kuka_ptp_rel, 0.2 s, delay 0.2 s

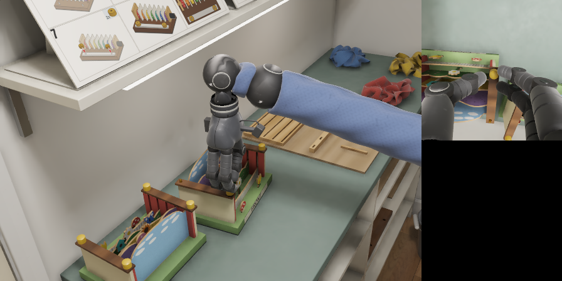R joints 31 12 30 77 -19 -111 -67, 814 -616 972, -1 0 -100, 60 80 0, 17, tips 0 -21 177, 15 19 178, -15 19 178. Torso joints 944. Base. Camera 970 212 1595, -12 -84 -52, -98 19 -7

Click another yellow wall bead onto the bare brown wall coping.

GRIP(7.5)
SET_index({index_x 0.0, index_y -1.0, index_z 0.0})
SET_middle({middle_x 0.0, middle_y -1.2, middle_z -0.7})
